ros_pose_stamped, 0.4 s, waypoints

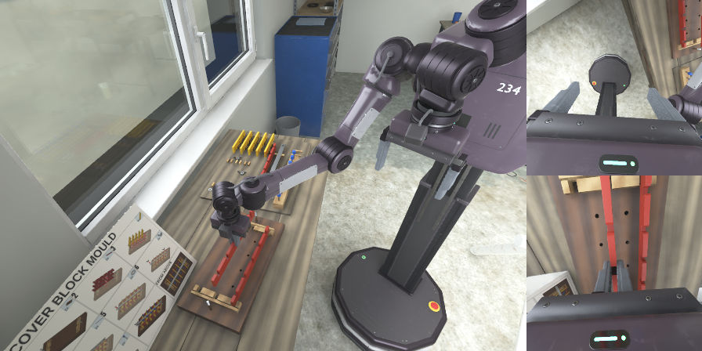R 582 -383 114, -1 0 -100, -41 91 0, 8. L 376 -24 479, 0 0 -100, 0 -100 0, 110. Base. Camera 845 84 854, -49 -57 -66, -72 69 -5
right_pose: {position: {x: 0.5819, y: -0.3825, z: 0.1138}, orientation: {x: 0.212, y: -0.977, z: 0.000, w: 0.006}}
right_gripper: {position: 0.0082}
left_pose: {position: {x: 0.3764, y: -0.0235, z: 0.4788}, orientation: {x: -1.000, y: 0.000, z: 0.001, w: 0.001}}
left_gripper: {position: 0.1100}
base: {forward: 0.0000, left: 0.0000, turn_left: 0.000}

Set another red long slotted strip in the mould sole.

right_pose: {position: {x: 0.5932, y: -0.3765, z: 0.0794}, orientation: {x: 0.213, y: -0.977, z: 0.000, w: 0.002}}
right_gripper: {position: 0.0000}
left_pose: {position: {x: 0.3756, y: -0.0240, z: 0.4790}, orientation: {x: -1.000, y: 0.000, z: 0.000, w: 0.000}}
base: {forward: 0.0000, left: -0.0001, turn_left: 0.000}
